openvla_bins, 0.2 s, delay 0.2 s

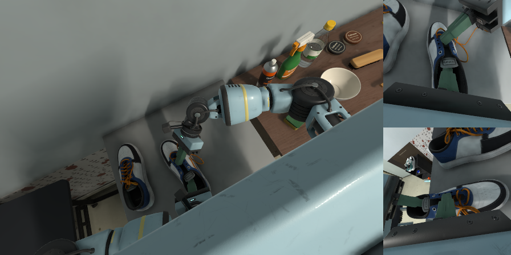R -45 121 654, -31 85 43, -54 -53 65, 0. L -2 190 632, -12 -38 92, 94 -34 -2, 0. Base. Camera 744, -11 -33 -94

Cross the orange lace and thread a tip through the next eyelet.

127 126 127 128 128 128 35 128 128 128 128 128 128 0 128 128 128
